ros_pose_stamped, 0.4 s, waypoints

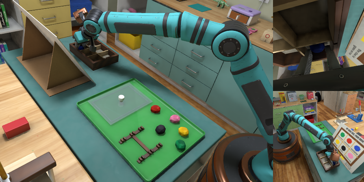R 945 -624 36, 32 -51 -80, 85 53 0, 32. Base. Camera 910 406 600, -22 -74 -63, -98 18 12
pose: {position: {x: 0.9448, y: -0.6238, z: 0.0365}, orientation: {x: 0.459, y: 0.830, z: -0.154, w: 0.277}}
gripper: {position: 0.0322}
base: {forward: 0.0000, left: 0.0000, turn_left: 0.000}

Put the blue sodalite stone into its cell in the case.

pose: {position: {x: 0.9445, y: -0.6235, z: 0.0368}, orientation: {x: 0.463, y: 0.828, z: -0.155, w: 0.275}}
gripper: {position: 0.0472}
